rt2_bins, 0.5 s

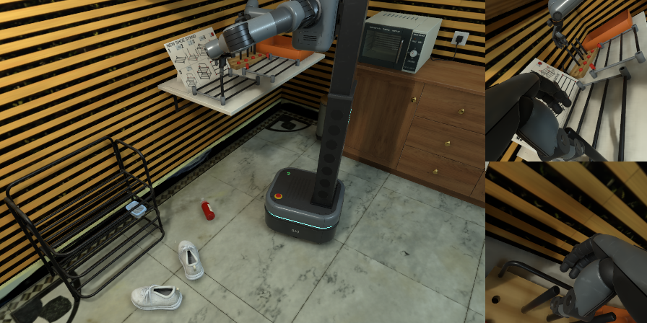R 650 -544 1005, 6 -4 -100, 83 -56 7, 40, tips 17 19 123, 26 75 124, 6 75 124, -15 75 121. L 499 72 1006, 10 -29 -95, -33 89 -31, 54, tips 17 -11 124, 27 -82 125, 6 -82 125, -16 -83 121. Base. Camera -220 1557 1642, 31 -74 -60, -93 -37 -2

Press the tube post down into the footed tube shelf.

0 128 128 128 128 128 128 150 128 128 128 128 128 128 128 128 128 128 128 128 127 128 92 128 128 128 96 128 128 128 128 128 128 128 128 128 128 128 128 128 128 128
